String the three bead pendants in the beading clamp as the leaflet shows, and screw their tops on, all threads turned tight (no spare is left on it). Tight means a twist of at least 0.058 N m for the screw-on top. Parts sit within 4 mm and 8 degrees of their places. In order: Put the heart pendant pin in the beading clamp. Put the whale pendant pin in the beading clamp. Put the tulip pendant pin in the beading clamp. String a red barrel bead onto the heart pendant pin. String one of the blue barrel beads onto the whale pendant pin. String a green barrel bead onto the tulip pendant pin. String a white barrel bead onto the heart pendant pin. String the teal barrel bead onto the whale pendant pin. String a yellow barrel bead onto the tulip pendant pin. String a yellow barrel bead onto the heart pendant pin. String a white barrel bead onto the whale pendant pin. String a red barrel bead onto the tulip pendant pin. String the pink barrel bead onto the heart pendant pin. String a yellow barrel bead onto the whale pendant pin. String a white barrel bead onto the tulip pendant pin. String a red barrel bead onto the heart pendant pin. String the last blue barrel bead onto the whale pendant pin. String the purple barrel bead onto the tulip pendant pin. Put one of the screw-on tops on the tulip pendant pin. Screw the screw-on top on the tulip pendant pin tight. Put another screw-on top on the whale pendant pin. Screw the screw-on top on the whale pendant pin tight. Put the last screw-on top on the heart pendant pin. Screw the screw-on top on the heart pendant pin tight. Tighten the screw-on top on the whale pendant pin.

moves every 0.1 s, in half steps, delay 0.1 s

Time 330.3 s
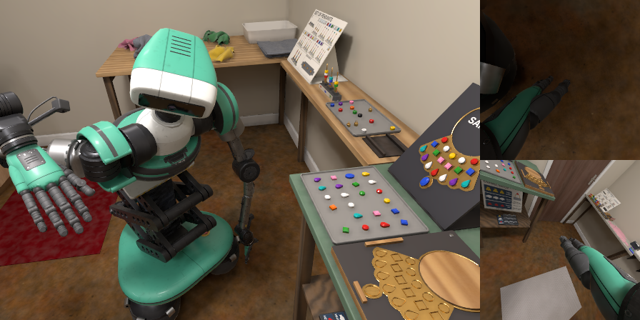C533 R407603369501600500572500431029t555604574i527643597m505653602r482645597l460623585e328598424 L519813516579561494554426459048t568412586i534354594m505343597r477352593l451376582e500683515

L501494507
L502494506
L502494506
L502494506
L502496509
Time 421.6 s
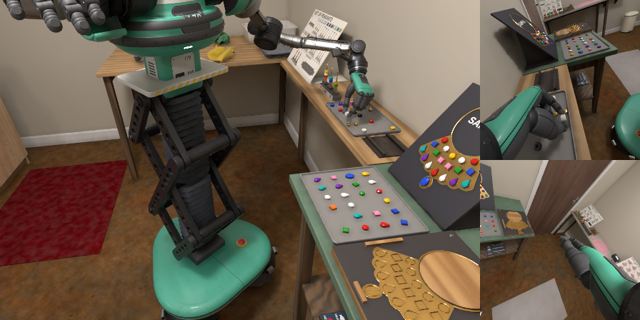C533 R444517354501600500570500428029t555604574i527643597m505653602r482645597l460623585e354499404 L595620508471595492465498594005t515469625i516442626m506457571r490460563l479460557e525563563

L510502518508500472500
L499504508509500468500
L494506502511500467500
L493506501512500465500
L493506501512500465500
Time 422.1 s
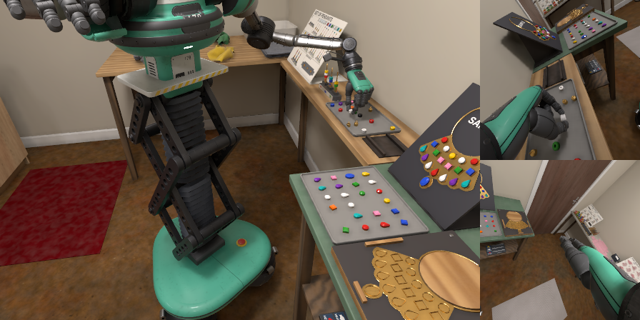C533 R444517354501600500570500428029t555604574i527643597m505653602r482645597l460623585e354499404 L597622512498600500465499594005t515469625i516442626m506457571r490460563l479460557e514564567

L493508501510500465500
L493508501510500465500
L493508501511500467500
L492510499512500465500
L492510499511500464500
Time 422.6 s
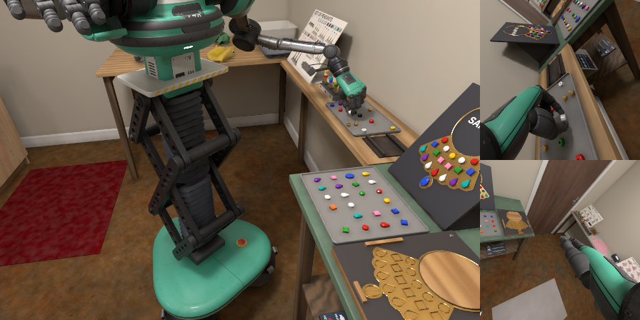C533 R444517354501600500570500428029t555604574i527643597m505653602r482645597l460623585e354499404 L597624513530595511464501593005t515469625i516442626m506457571r490460563l479460557e501566568

L494508500510502465500
L493510501511500467500
L494510500511500467500
L496512501509500474500
L496516501506500482500
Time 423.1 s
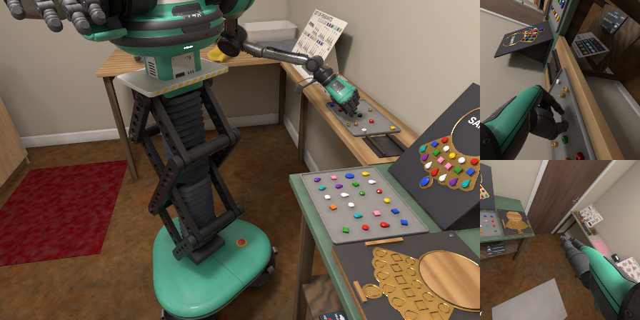C533 R444517354501600500570499428029t555604574i527643597m505653602r482645597l460623585e354499404 L596626514558579519465502594005t515469625i516442626m506457571r490460563l479460557e488570564

L497512500
L500506500500500497500
hold
hold
hold
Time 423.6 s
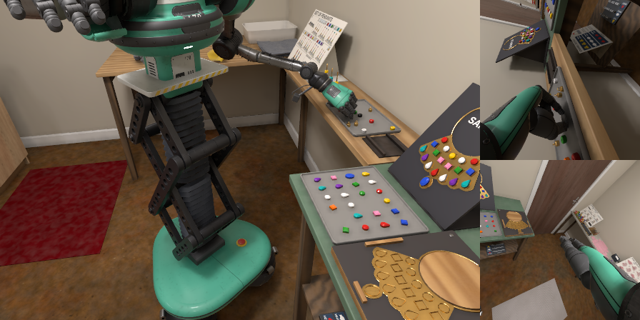C533 R444517354501600500570499428029t555604574i527643597m505653602r482645597l460623585e354499404 L596628514562576521465503594005t515469625i516442626m506457571r490460563l479460557e486571563

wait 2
L502502499
L500504497t501497499i500502499
Lt500499500i500501500
Lt500501500i500499500
Lt500501500i500499500
Lt501502500i500498500
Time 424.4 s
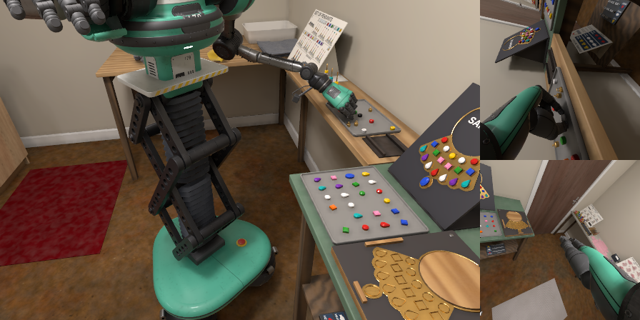C533 R444517354501600500570499428029t555604574i527643597m505653602r482645597l460623585e354499404 L596628514562576521465503594007t514470625i516441626m506457571r490460563l479460557e486571562

Lt501503500i500497500
Lt501506500i499493500m500500501
Lm500500502r500500502l500500501
Ll500500502
Li500499500m500500502r500500502
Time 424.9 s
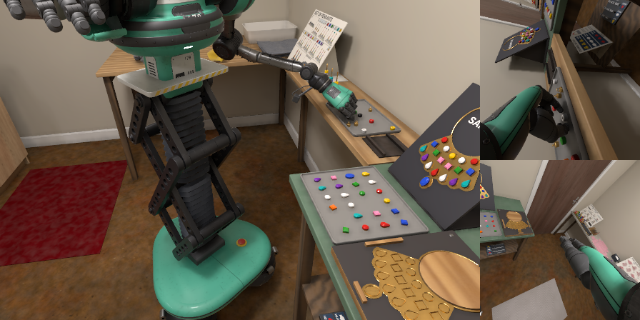C533 R444517354501600500570499428029t555604574i527643597m505653602r482645597l460623585e354499404 L596628514562576521465503594015t514475625i515434626m506457573r490460565l478460558e486571562

L501498502t501501500
L501486502m500500501r500500501l500501501
L500474500t501500500
L500470500t500497500l501501501
L500474500
L500484500t500497500
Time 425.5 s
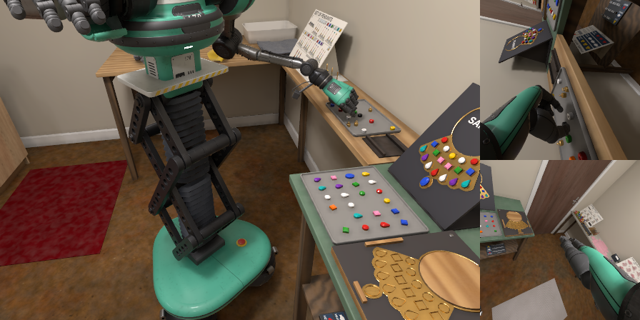C533 R444517354501600500570499428029t555604574i527643597m505653602r482645597l460623585e354499404 L596623514562576521465503594014t515475625i515434626m506457574r490460566l479461560e486570564

L500494500
hold
hold
hold
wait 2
L500498500498500510500
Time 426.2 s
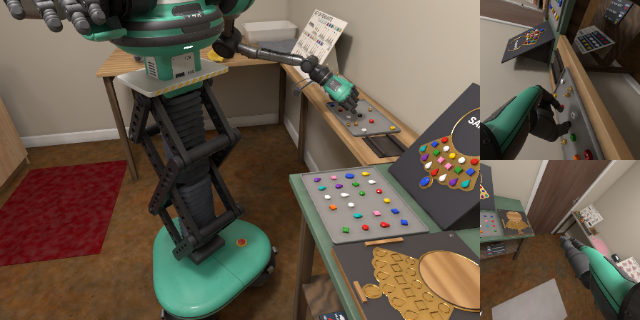C533 R444517354501600500570499428029t555604574i527643597m505653602r482645597l460623585e354499404 L596622514562576521465503594012t515472625i515434626m506457574r490460566l479461560e486570564

L501498502496498520500
L503498503494496527500
L504498502492498528500
L503498500494498524500
L501498502494498518500
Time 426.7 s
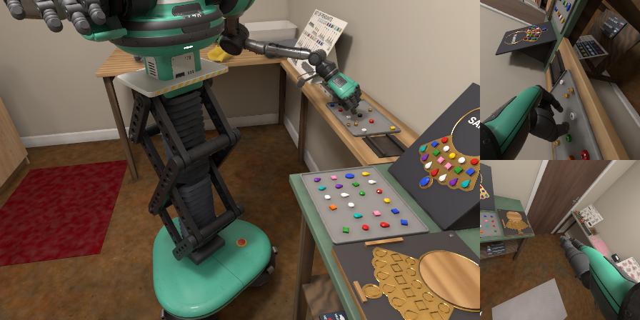C533 R444517354501600500570499428029t555604574i527643597m505653602r482645597l460623585e354499404 L596622514544588518463500593012t515472625i515434626m506457574r490460566l479461560e494568567

L501498502496498511500
hold
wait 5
L499502498
L499506498e498506494
L500510500501500502500e499506493
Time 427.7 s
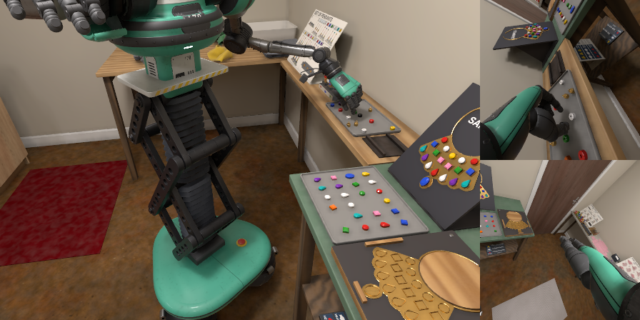C533 R444517354501600500570499428029t555604574i527643597m505653602r482645597l460623585e354499404 L596622514540590516462500593012t515472625i515434626m506457574r490460566l479461560e496568567

L498512501
L498512501
L498512501
L500510500
L499510498
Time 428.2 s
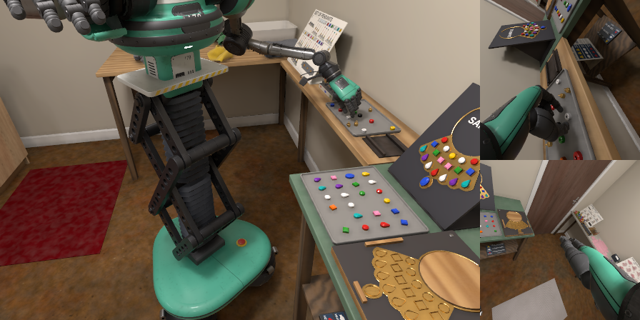C533 R444517354501600500570499428029t555604574i527643597m505653602r482645597l460623585e354499404 L596626514539590517462499593012t515472625i515434626m506457574r490460566l479461560e496568566

L499510498
L500508500
L500508500
L500508500
L500506500
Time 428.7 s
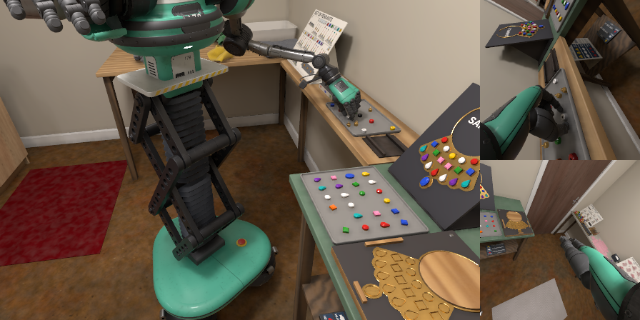C533 R444517354501600500570499428029t555604574i527643597m505653602r482645597l460623585e354499404 L596628514539590517462499593012t515472625i515435626m506457574r490460566l479461560e496569566

L500498500
hold
L501500502
hold
hold
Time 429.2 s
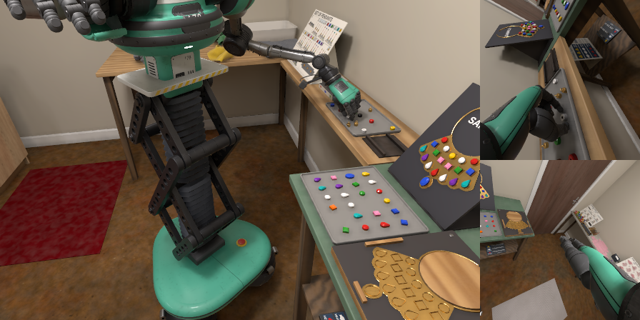C533 R444517354501600500570499428029t555604574i527643597m505653602r482645597l460623585e354499404 L596628514539590517462499593012t515472625i515434626m506457574r490460566l479461560e496569566

hold
L501500502498500501500i500500499
L503502503t500497500i500505500
Lt500495500i500506500
Lt500495500i500505500
Lt500495500i501507500
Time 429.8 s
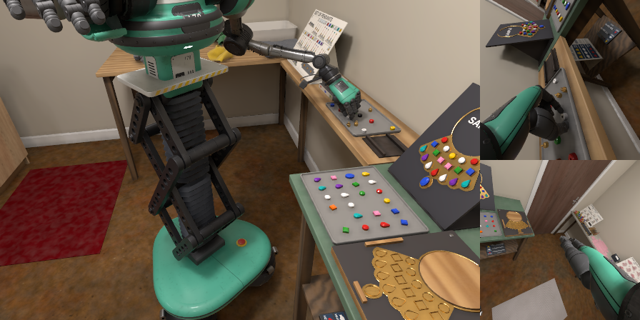C533 R444517354501600500570499428029t555604574i527643597m505653602r482645597l460623585e354499404 L596628514539591516462500593006t515469625i515438626m506457574r490460566l479461560e496568566

Lt500495500i501507500
Lt500498499i501503499
Lt500496499i501505498m500500499r500500498l500500498
Lt500496498m500500497r500500497
Lt500494498i501507498l500500498
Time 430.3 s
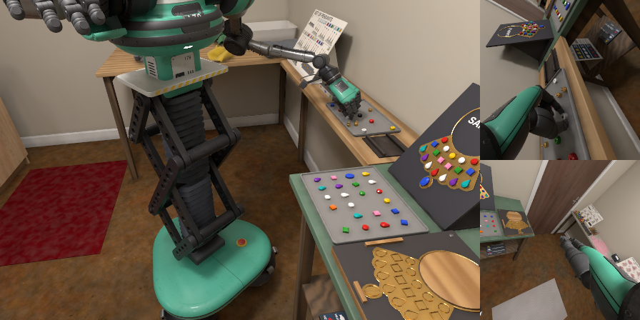C533 R444517354501600500570499428029t555604574i527643597m505653602r482645597l460623585e354499404 L596628514539591516462500593004t515467625i516440626m506456573r490460565l479461558e496568566

Lm500500497r500499498l500499498
L500500500
L500488500
L501476502
L501472502
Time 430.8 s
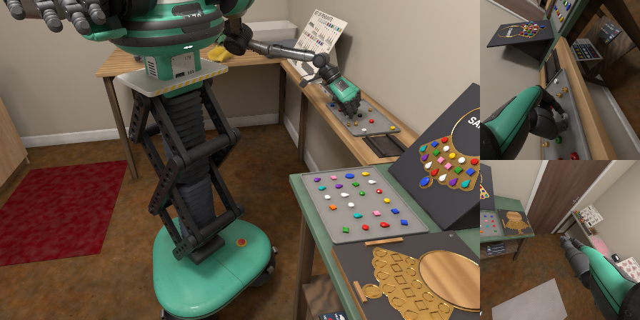C533 R444517354501600500570500428029t555604574i527643597m505653602r482645597l460623585e354499404 L596625514539591516462499593004t515467624i516440626m506456570r490459563l479460556e496568567

L499474498
L500482500
hold
L500500500t502494499m500500499r500500499l500500499
hold
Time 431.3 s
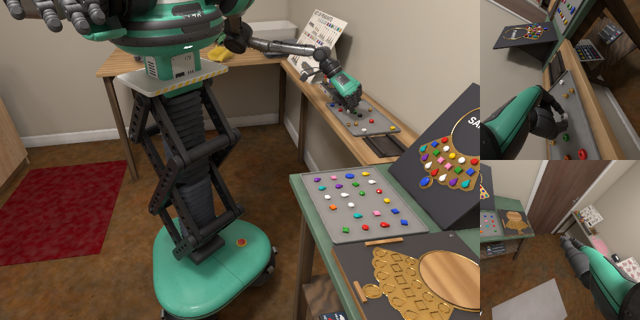C533 R444517354501600500570500428029t555604574i527643597m505653602r482645597l460623585e354499404 L596622514539591516462499593004t515467624i516440626m506456570r490459562l479460556e496567567

L500498503
L500490516
L499480533
L499470551
L500462564
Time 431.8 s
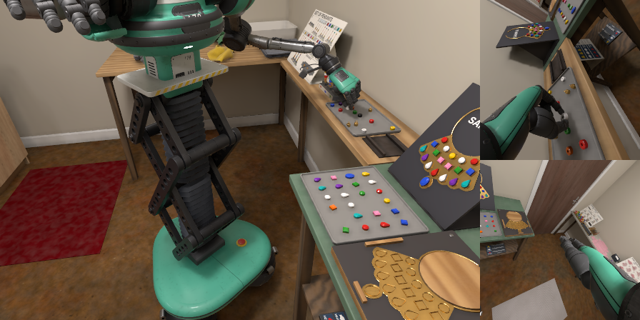C533 R444517354501600500570500428029t555604574i527643597m505653602r482645597l460623585e354499404 L596618521539591516462499593004t516467625i516441626m506456569r490459562l478460556e495563571

L499460569
L499462569
L499462569500500500500e478484511
L499460569e475504495
L500460567e480502496
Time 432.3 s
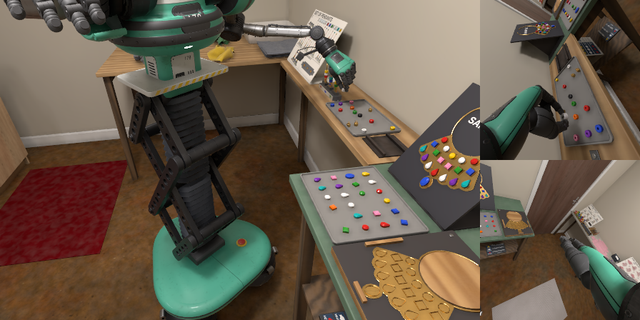C533 R444517354501600500570500428029t555604574i527643597m505653602r482645597l460623585e354499404 L595607540539591516463500593004t516467625i516441626m506456569r490459562l478460556e489558575

L500460567e487492503
L499462569502500499500e492502497
L499466569e495508494
L500474567
L500484567
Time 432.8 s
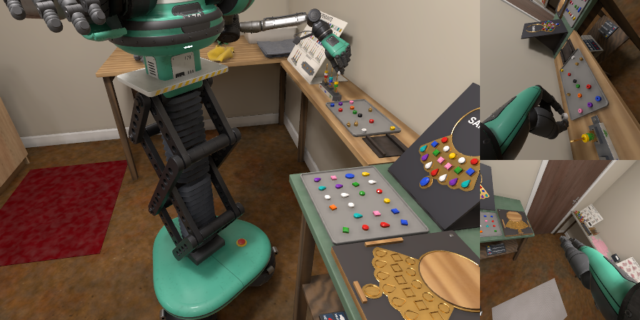C533 R444517354501600500570500428029t555604574i527643597m505653602r482645597l460623585e354499404 L595597558540590516463500593004t516467625i516441626m506456569r490459562l478460556e486558575

L500492567
L501498565
L501500565
L500502564
L501506550
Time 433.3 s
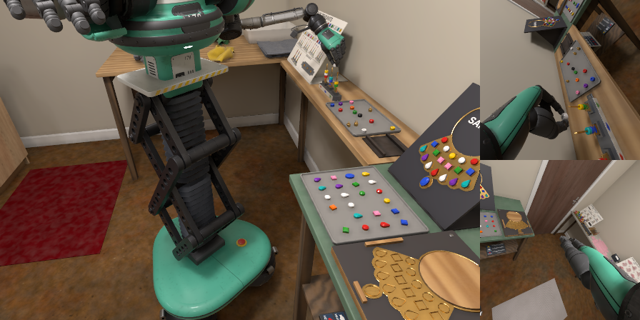C533 R444517354501600500570499428029t555604574i527643597m505653602r482645597l460623585e354499404 L595597576540590516463500593004t516467625i516441626m506456569r490459562l478460556e488556576

L499508533
L499506517
L499502508
L500500503
hold
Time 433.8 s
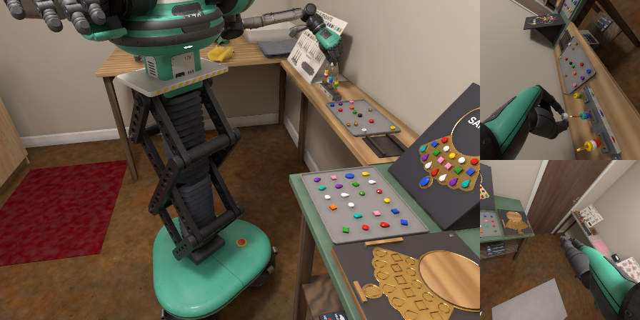C533 R444517354501600500570499428029t555604574i527643597m505653602r482645597l460623585e354499404 L595598581540590516463500593004t516467625i516441626m506456569r490459562l478460556e489556576

hold
hold
L500500500
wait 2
L502508499
L504516499501500502500
L503516500
L500512500
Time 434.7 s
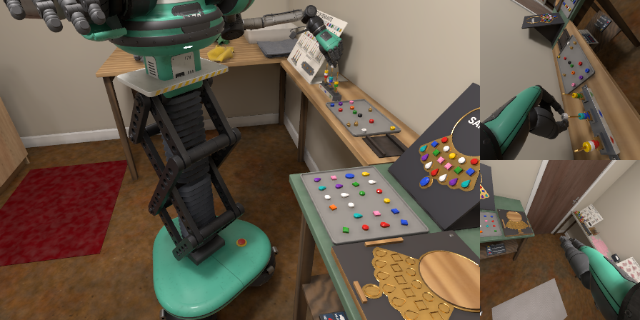C533 R444517354501600500570499428029t555604574i527643597m505653602r482645597l460623585e354499404 L595601581539591516463499593004t516467625i516441626m506456569r490459562l478460556e490556576

L500508500
hold
hold
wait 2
L500512500
L498524501
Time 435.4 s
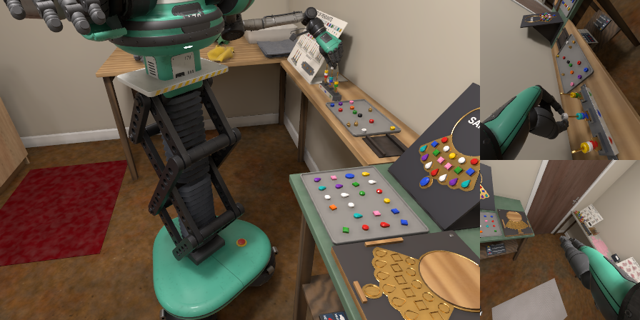C533 R444517354501600500570499428029t555604574i527643597m505653602r482645597l460623585e354499404 L595602581539590516463499593004t516467625i516441626m506456569r490459562l478460556e490557576

L498532501
L500534500
L500528500
L500516500t500496499i501504499
L500506500t500499500i500501500
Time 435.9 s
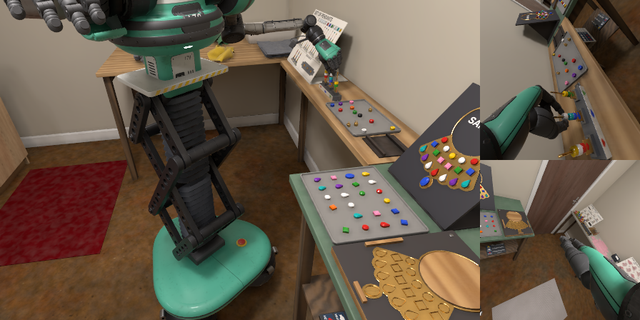C533 R444517354501600500570499428029t555604574i527643597m505653602r482645597l460623585e354499404 L595610581539591516463499593004t516467625i516441626m506456569r490459562l478460556e491559574

Lt500501500i500499500
Lt500501500
Lt500502500i499498500
Lt500502500i499497500
Lt500505500i499494500m500500501r500500501l500500501
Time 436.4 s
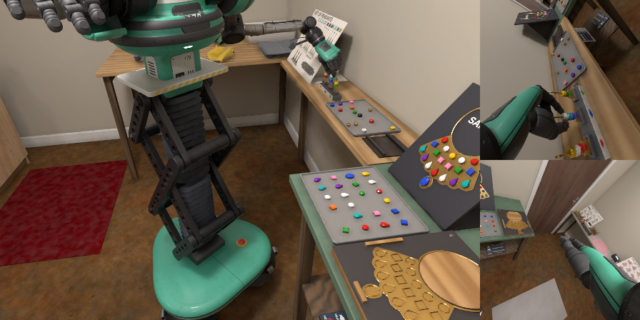C533 R444517354501600500570499428029t555604574i527643597m505653602r482645597l460623585e354499404 L595610581539591516463499593008t515470625i515438626m506456569r490459562l478460556e491560574

Lt500503500i500496500m500500502r500500502l500500502
Lt500501500m500501503
Li500499499m500500503r500500502l500500502
Li500500499r500500502
Lm500500502
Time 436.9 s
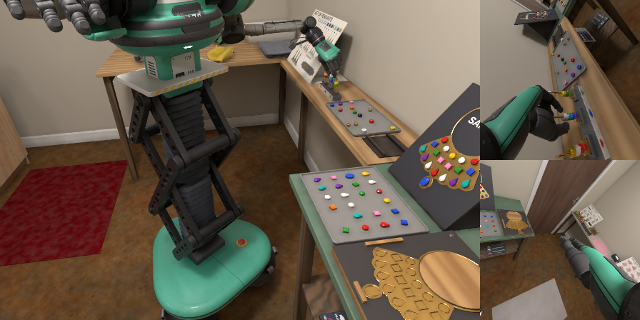C533 R444517354501600500570499428029t555604574i527643597m505653602r482645597l460623585e354499404 L595610581539590516463499593012t515472625i515435625m507456573r490459564l478460558e491560574

L500496500r500500502l501500501
L500480500
L500460497l501501501
L499446490
L499444477
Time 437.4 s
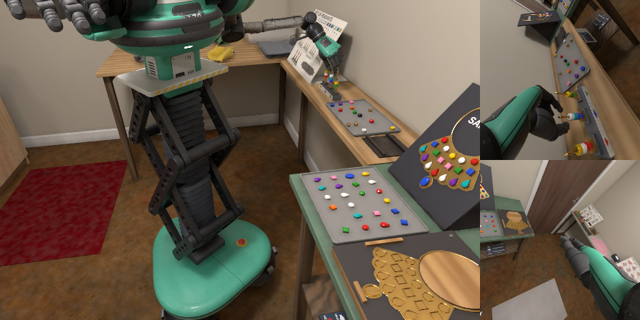C533 R444517354501600500570499428029t555604574i527643597m505653602r482645597l460623585e354499404 L595603580539590516463499593012t515472625i515435625m507457574r490459566l479461560e490558575

L498462446
L496486416
L494506402
L496520400e488512489
L497536408497500500500e495514488
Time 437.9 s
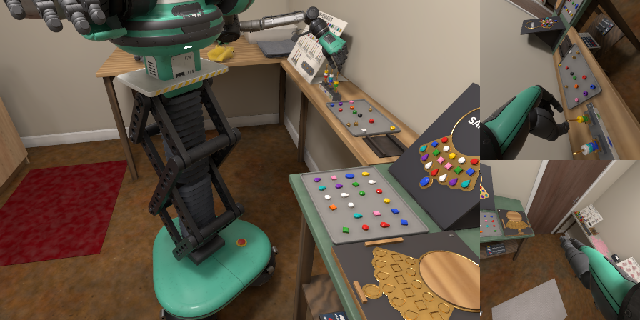C533 R444517354501600500570500428029t555604574i527643597m505653602r482645597l460623585e354499404 L594600559539590517463499593012t515472625i515435625m507457574r490459566l479461560e486559574

L496550413
L496556419
L497554423
L497556426
L496556435
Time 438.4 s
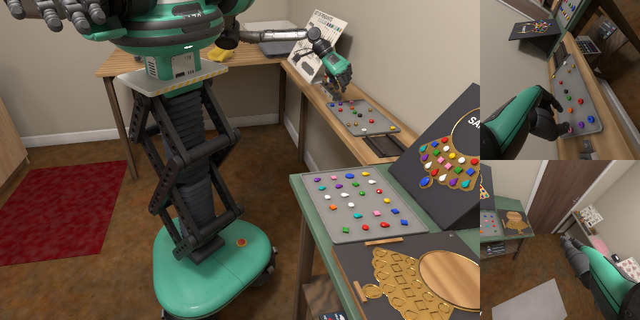C533 R444517354501600500570499428029t555604574i527643597m505653602r482645597l460623585e354499404 L593615537539591516462499593011t515472625i515435625m507457574r490459566l479461560e486565569

L497544460
L498528483
L499514496
hold
L500502500
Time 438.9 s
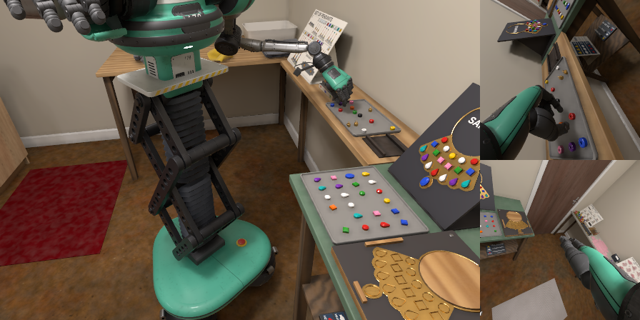C533 R444517354501600500570499428029t555604574i527643597m505653602r482645597l460623585e354499404 L593622531539591516462500593011t515472625i515435625m507457574r490459566l479461560e487568566

hold
hold
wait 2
L500502500
L500506500
L500510500
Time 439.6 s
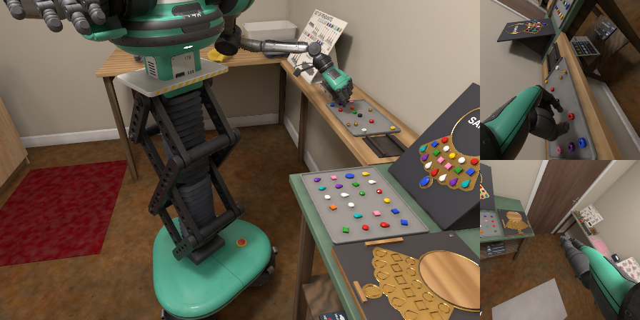C533 R444517354501600500570499428029t555604574i527643597m505653602r482645597l460623585e354499404 L593623531539591516462500593011t515472625i515435625m507457574r490459566l479461560e487568566

L500510500
L500510500
L500510500
L500510500
L502510499
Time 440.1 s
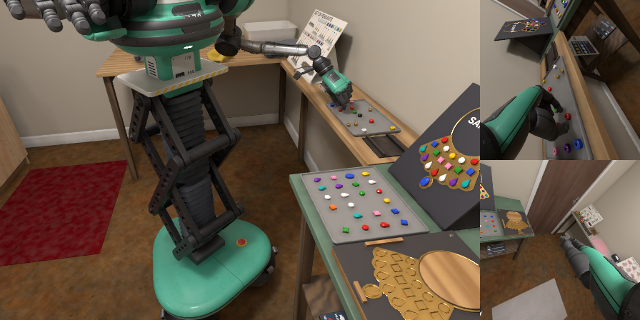C533 R444517354501600500570499428029t555604574i527643597m505653602r482645597l460623585e354499404 L593626531539591516462500593011t515472625i515435625m507457574r490459566l479461560e487569565

L502510499
L500510500
L498510501
L500508500
L500500500
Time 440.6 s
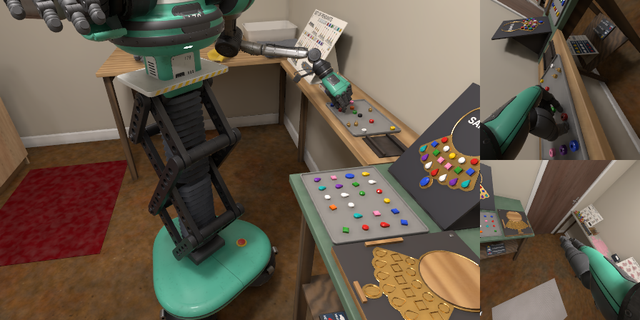C533 R444517354501600500570499428029t555604574i527643597m505653602r482645597l460623585e354499404 L593628531539591516462500593012t515472625i515435625m507457574r490459566l479461560e487569564

hold
Lt500500499
hold
hold
hold
L500500500502500499500
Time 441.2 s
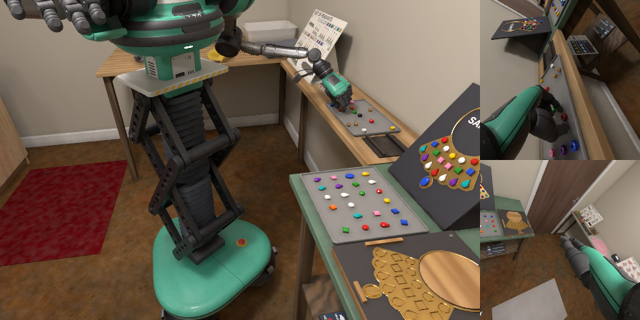C533 R444517354501600500570499428029t555604574i527643597m505653602r482645597l460623585e354499404 L593628531539591516462500593011t515472624i515435625m507457574r490459566l479461560e487569565

Lt500499500i500501500
Lt500497500i500504500
L498500501
Lt500497500i500504500
Lt500497500i500504500
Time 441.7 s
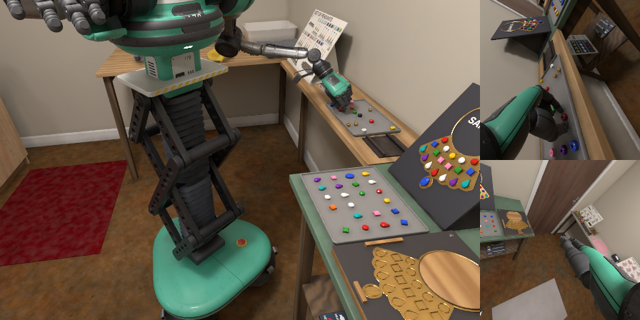C533 R444517354501600500570499428029t555604574i527643597m505653602r482645597l460623585e354499404 L593628531540590517462499593008t515470624i515438625m507457574r490459566l479461560e487569565

Li500504500
Lt500497500i501505500
Lt500499500i500503499r500500499
L500502500t500498500m500500498r500500498l500500498
Lt501496499i501505499m500500497r500500497
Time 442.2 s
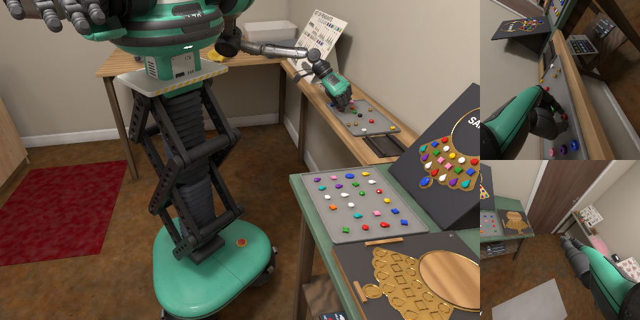C533 R444517354501600500570499428029t555604574i527643597m505653602r482645597l460623585e354499404 L593628531540590517462499593005t515468624i516440626m507457574r490460566l479461560e487569565

Lr500500497l500500498
Lm500500497r500500497l500499498
L500500500
L500490500
L500476500
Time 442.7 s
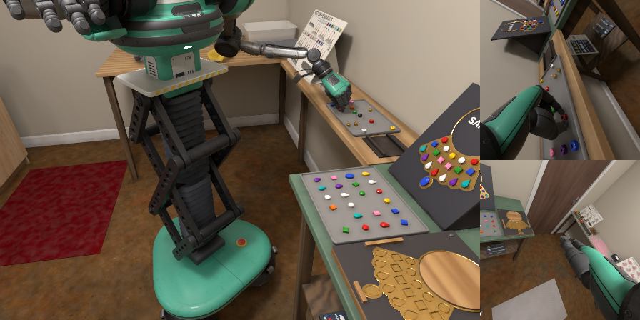C533 R444517354501600500570499428029t555604574i527643597m505653602r482645597l460623585e354499404 L593628531539590517462499593005t516468624i516441626m507457570r490460562l479460556e487569565

L500470500
L500472500
L500484500
L502494499
hold
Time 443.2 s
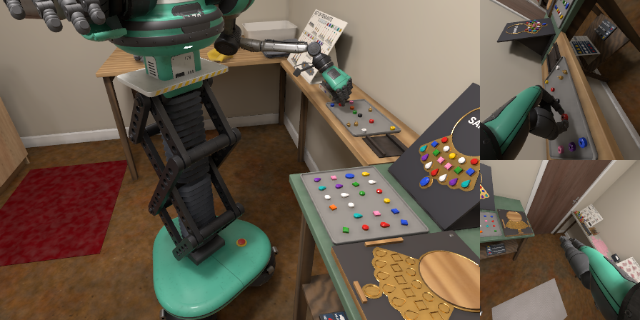C533 R444517354501600500570499428029t555604574i527643597m505653602r482645597l460623585e354499404 L593622531540590517462499593005t516468624i516441626m507457570r490460562l479460556e487568566

hold
L502484517
L503468534
L505454549
L506446556
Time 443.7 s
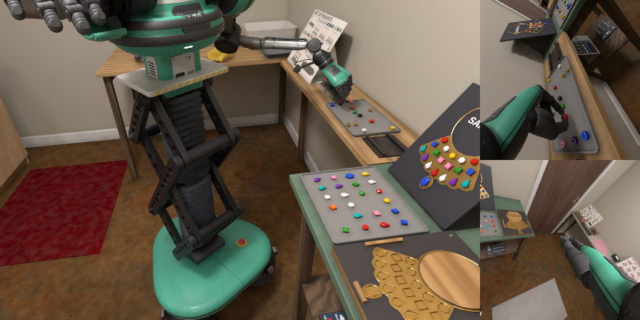C533 R444517354501600500570500428029t555604574i527643597m505653602r482645597l460623585e354499404 L593617536540590517462499593005t516468624i516441626m507457570r490460562l479460556e486565569

L506442561
L507440563
L508442562
L507446560
L507460560
